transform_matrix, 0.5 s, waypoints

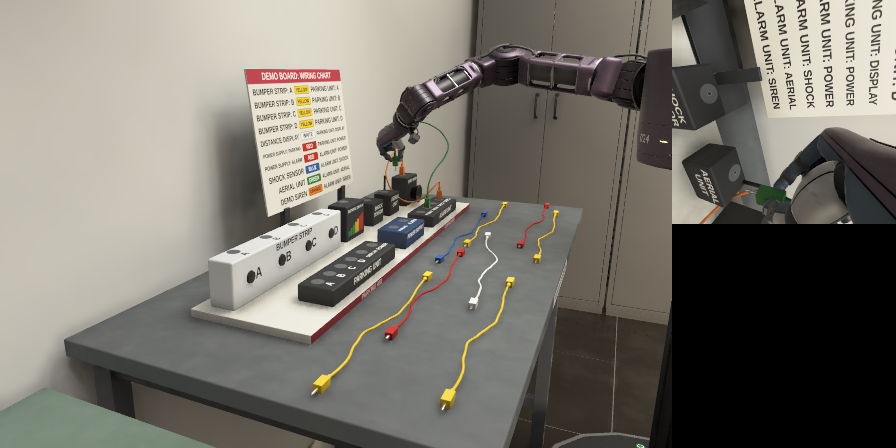R 565 -413 176, -32 -54 -78, 90 -42 -8, 3, tips 13 28 104, 13 49 105, 5 38 54, -9 36 48, -18 35 43. Base. Camera 813 1062 396, -6 -96 -26, -100 6 -1
matrix: 0.286 0.902 -0.324 0.565 0.728 -0.424 -0.539 -0.413 -0.624 -0.082 -0.777 0.176; gripper: 0.003; thumb: 0.013 0.028 0.104; index: 0.013 0.049 0.105; middle: 0.005 0.038 0.054; ring: -0.009 0.036 0.048; little: -0.018 0.035 0.043
base: 0.000 0.000 0.000

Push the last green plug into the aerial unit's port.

matrix: 0.301 0.864 -0.405 0.587 0.522 -0.504 -0.688 -0.459 -0.798 -0.004 -0.602 0.134; gripper: 0.000; thumb: 0.014 0.038 0.101; index: 0.015 0.038 0.101; middle: 0.005 0.038 0.053; ring: -0.009 0.036 0.047; little: -0.018 0.035 0.042
